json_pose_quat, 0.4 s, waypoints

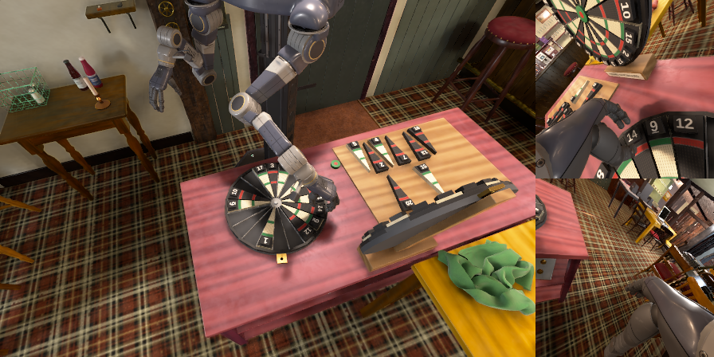R 335 -267 184, 0 0 -100, 100 0 0, 96, tips 15 -12 123, 21 106 124, 4 106 125, -13 107 122, -28 104 102. L 420 459 61, -1 0 -100, 27 -96 -1, 35, tips 15 -22 125, 24 -72 125, 6 -72 125, -10 -41 60, -22 -41 54. Base. Camera 904 545 887, -49 -31 -82, -50 87 -3
{"right": {"position": [0.335, -0.267, 0.184], "rotation": [0.001, -0.707, -0.707, 0.000], "gripper": 0.096, "thumb": [0.015, -0.012, 0.123], "index": [0.021, 0.106, 0.124], "middle": [0.004, 0.106, 0.125], "ring": [-0.013, 0.107, 0.122], "little": [-0.028, 0.104, 0.102]}, "left": {"position": [0.420, 0.459, 0.061], "rotation": [0.003, -0.990, -0.137, 0.006], "gripper": 0.035, "thumb": [0.015, -0.022, 0.125], "index": [0.024, -0.072, 0.125], "middle": [0.006, -0.072, 0.125], "ring": [-0.010, -0.041, 0.060], "little": [-0.022, -0.041, 0.054]}, "base": [0.000, 0.000, 0.000]}

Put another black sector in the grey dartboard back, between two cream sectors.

{"left": {"position": [0.407, 0.476, 0.096], "rotation": [0.000, -0.994, -0.111, 0.002], "gripper": 0.036, "thumb": [0.015, -0.021, 0.125], "index": [0.023, -0.072, 0.125], "ring": [-0.010, -0.041, 0.063], "little": [-0.022, -0.040, 0.058]}}
